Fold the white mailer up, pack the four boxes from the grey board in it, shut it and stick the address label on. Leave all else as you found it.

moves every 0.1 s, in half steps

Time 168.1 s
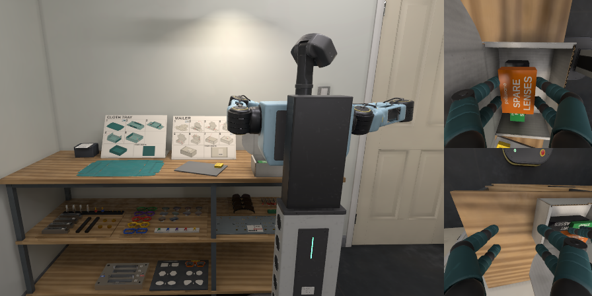C514 R630584614482597516402483493060t518462631i519538631m481538631r481462631e699526556 L589593626500600507503507400050t518532631i519466631m481467631r481533631e521526587

hold
hold
L496498498
L493498498
hold
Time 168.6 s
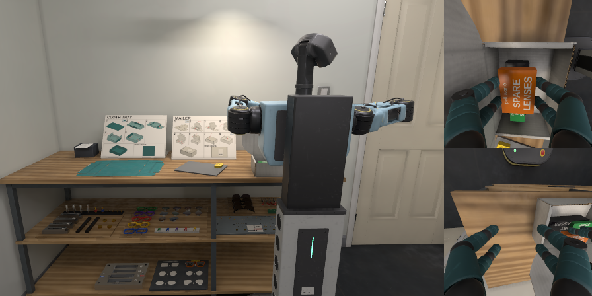C514 R630584614482597516402483493060t518462631i519538631m481538631r481462631e699526556 L588593626500600507503507400050t518532631i519466631m481467631r481533631e521526587

hold
hold
L499526498
L499552498
L499564498
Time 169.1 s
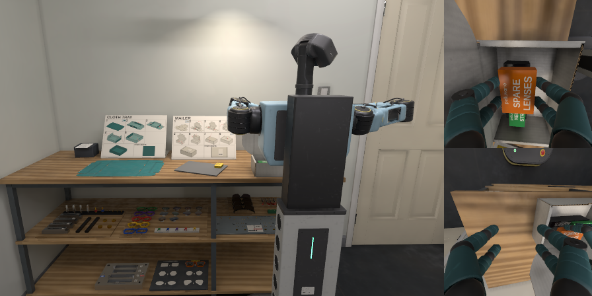C514 R630584614482597516402483493060t518462631i519538631m481538631r481462631e699526556 L588599627500600506503506400050t518532631i519466631m481467631r481533631e521528588

L499556498
L498544497
L498532497
L498518497
hold
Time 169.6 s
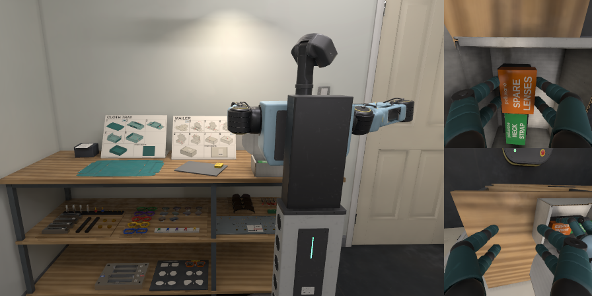C514 R630584614482597516402483493060t518462631i519538631m481538631r481462631e699526556 L588607627500600507503507400050t518532631i519466631m481467631r481533631e522533588

hold
Lt500492499i500513498m500513498r500487498
Lt500497500i500504500m500504500r500496500
Lt500501500i500499500m500499500r500501500
Lt500503500i500497500m500497500r500503500
Lt500505500i500495500m500495500r500505500
Lt500512500i500489500m500489500r500511500
Lt500510500i500491500m500491500
Lt500506500i500495500m500494500r500506500
